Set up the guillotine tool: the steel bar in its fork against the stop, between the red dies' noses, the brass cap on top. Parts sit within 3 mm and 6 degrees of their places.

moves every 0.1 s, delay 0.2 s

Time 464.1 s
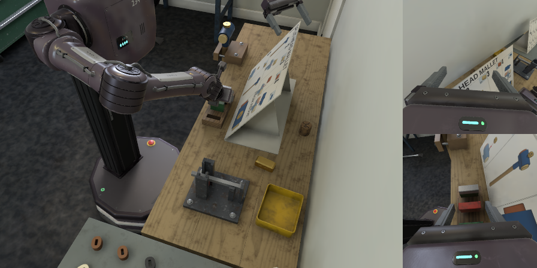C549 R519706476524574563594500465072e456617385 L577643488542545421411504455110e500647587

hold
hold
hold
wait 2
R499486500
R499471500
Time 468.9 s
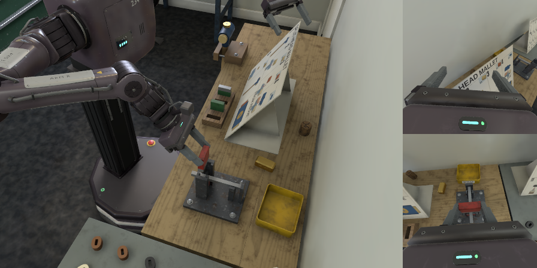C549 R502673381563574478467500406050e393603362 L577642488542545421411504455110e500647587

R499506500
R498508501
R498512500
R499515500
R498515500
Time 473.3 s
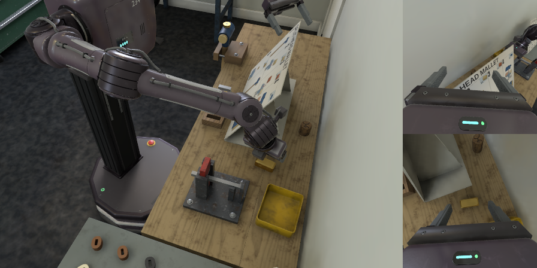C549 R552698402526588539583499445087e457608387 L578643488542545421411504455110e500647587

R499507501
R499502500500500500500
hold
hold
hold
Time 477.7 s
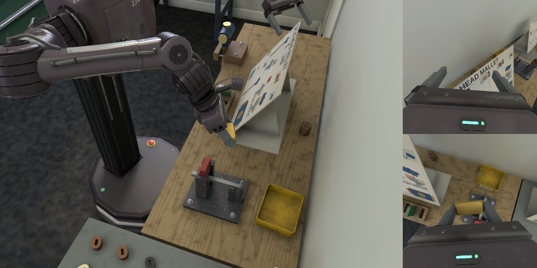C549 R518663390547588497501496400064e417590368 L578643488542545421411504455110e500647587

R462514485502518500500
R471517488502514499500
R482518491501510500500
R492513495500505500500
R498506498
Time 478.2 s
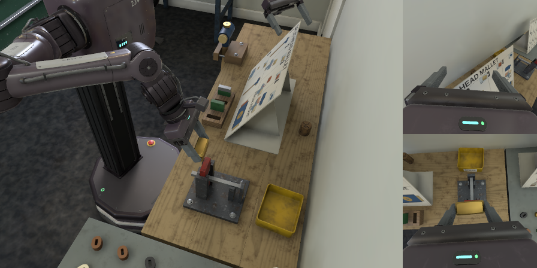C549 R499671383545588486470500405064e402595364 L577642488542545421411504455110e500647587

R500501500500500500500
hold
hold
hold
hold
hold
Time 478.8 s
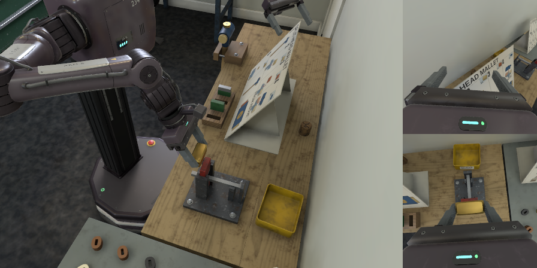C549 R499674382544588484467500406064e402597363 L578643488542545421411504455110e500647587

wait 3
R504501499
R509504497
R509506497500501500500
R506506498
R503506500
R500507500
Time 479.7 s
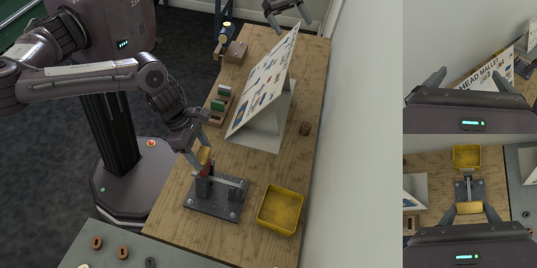C549 R502676381544589484467500406064e405597363 L578643488542545421411504455110e500647587

R498507500
R498507500
R499508500e503501500
R499507500e503501500
R499505500e502501500
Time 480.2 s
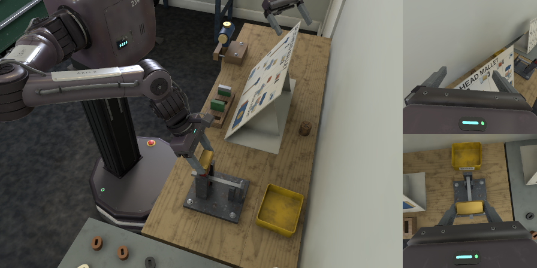C549 R503680381544588484466500406064e407599363 L578643488542545421411504455110e500647587

R498503500
R498500500
hold
hold
hold
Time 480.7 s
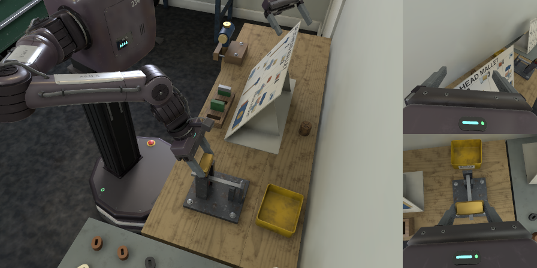C549 R503684381544588484466500406064e408600363 L578643488542545421411504455110e500647587

R499500500500500500511
hold
hold
hold
hold
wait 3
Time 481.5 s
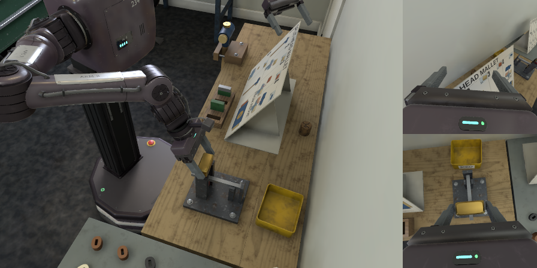C549 R504684381544588484466500406075e408600363 L578643488542545421411504455110e500647587

R495490501
R492479502
R489467504
R485460505
R481459506
R480462506e480488503
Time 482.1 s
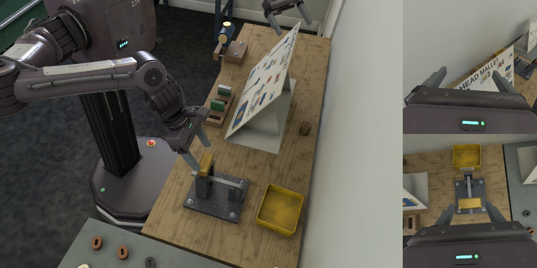C549 R500673382544588484466500406075e404597363 L578643488542545421411504455110e500647587

R483471505e485490503
R487480504e490494502
R492489502
R496494501
hold
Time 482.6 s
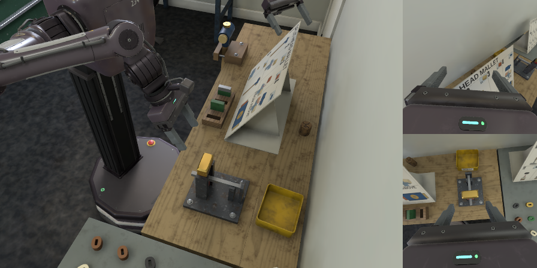C549 R492657385544588484466500406075e395592365 L577643488542545421411504455110e500647587

hold
hold
hold
hold
hold
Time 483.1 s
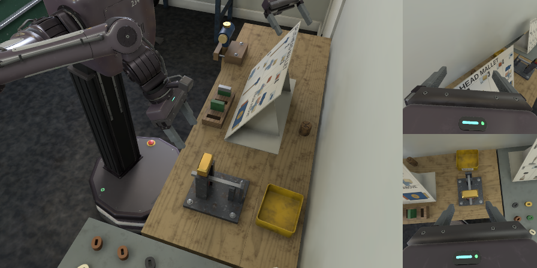C549 R491656385544588484466500406075e394592365 L578643488542545421411504455110e500647587

hold
hold
hold
hold
hold
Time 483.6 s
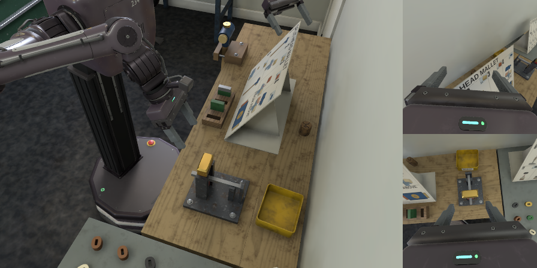C549 R491656385544588484466500406075e394592365 L578643488542545421411504455110e500647587

done
